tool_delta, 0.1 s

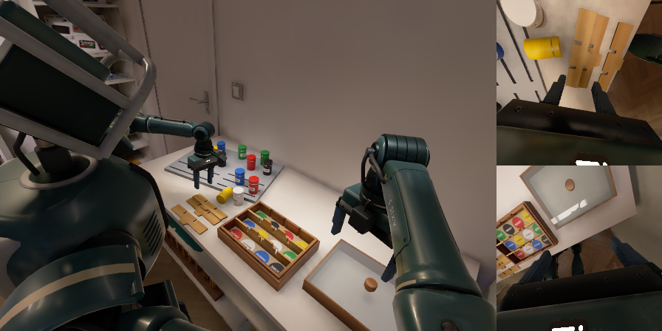R 225 383 312, 0 100 0, 48 0 -88, 110. L -161 556 756, -8 99 -7, -71 -11 -69, 50. Base. Camera 1500, 1 53 85, 100 -2 0

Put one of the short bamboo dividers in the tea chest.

R500500500 L472497527499500500500 B500500500
